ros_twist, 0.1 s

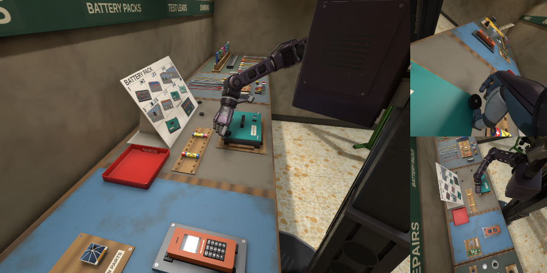R 365 -23 844, 1 0 -100, -33 94 0, 19, tips 7 17 91, 14 61 91, 5 36 63, -9 34 55, -18 33 50. Base. Camera -29 500 1266, 58 -60 -54, -73 -69 -1

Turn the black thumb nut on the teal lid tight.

twist: {linear: {x: -0.036, y: -0.072, z: 0.001}, angular: {x: 0.00, y: 0.00, z: 0.00}}
gripper: {position: 0.017}
thumb: {thumb_x: 0.000, thumb_y: 0.000, thumb_z: 0.000}
index: {index_x: 0.000, index_y: 0.000, index_z: 0.000}
middle: {middle_x: 0.000, middle_y: 0.000, middle_z: 0.000}
ring: {ring_x: 0.000, ring_y: 0.000, ring_z: 0.000}
little: {little_x: 0.000, little_y: 0.000, little_z: 0.000}
cmd_vel: {linear: {x: 0.000, y: 0.000}, angular: {z: 0.00}}
